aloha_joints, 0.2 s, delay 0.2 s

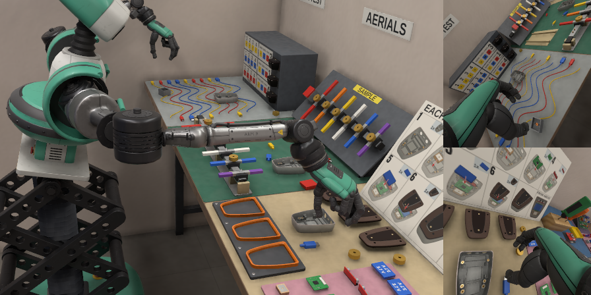R joints 131 76 -120 79 74 -59 42, 592 -565 75, 0 1 -100, 83 -56 -1, 49, tips 15 15 125, 24 79 126, 6 79 125, -10 40 66, -22 39 60. L joints 118 109 -81 105 108 -81 -27, 399 499 172, 0 1 -100, -90 43 0, 50, tips 15 -14 125, 24 -79 125, 7 -80 125, -10 -40 66, -21 -39 59. Torso joints 160. Base. Camera 64 -1384 670, 27 86 -42, 96 -28 4
[2.063, 1.894, -1.408, 1.830, 1.893, -1.409, -0.473, 0.52, 0.015, -0.014, 0.125, 0.024, -0.079, 0.125, 0.007, -0.080, 0.125, -0.010, -0.040, 0.066, -0.021, -0.039, 0.059, 2.290, 1.326, -2.097, 1.376, 1.290, -1.028, 0.736, 0.51, 0.015, 0.015, 0.125, 0.024, 0.079, 0.126, 0.006, 0.079, 0.125, -0.010, 0.040, 0.066, -0.022, 0.039, 0.060, 0.160, 0.000, 0.000, 0.000]

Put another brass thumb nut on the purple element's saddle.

[2.064, 1.894, -1.406, 1.829, 1.894, -1.411, -0.473, 0.52, 0.015, -0.014, 0.125, 0.024, -0.079, 0.125, 0.007, -0.080, 0.125, -0.010, -0.040, 0.066, -0.021, -0.039, 0.060, 2.167, 1.188, -2.116, 1.055, 1.417, -0.902, 0.652, 0.52, 0.015, 0.015, 0.125, 0.024, 0.079, 0.126, 0.006, 0.079, 0.125, -0.010, 0.040, 0.066, -0.021, 0.039, 0.060, 0.160, 0.000, 0.000, -0.001]
